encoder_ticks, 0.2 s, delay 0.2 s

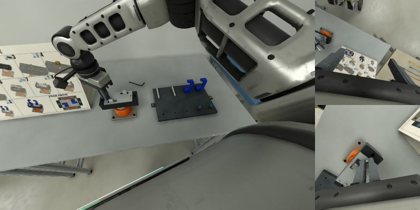R joints 106 -4 -117 73 115 -70 118, 453 61 123, 0 0 -100, 77 64 0, 8. L joints 2 142 16 78 141 -111 5, 324 393 495, 0 0 -100, 0 100 0, 110. Torso joints 455. Base. Head -23 54. Camera 107 -28 458, 54 -23 -81, -39 -92 0
3258,2008,721,2883,3359,1254,3396,8,2071,3659,2226,2938,3652,786,2104,110,455,0,0,2048,1787,2667

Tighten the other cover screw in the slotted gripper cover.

3302,1984,655,2885,3437,1302,3866,0,2071,3659,2226,2938,3652,786,2104,110,455,0,0,2048,1788,2666
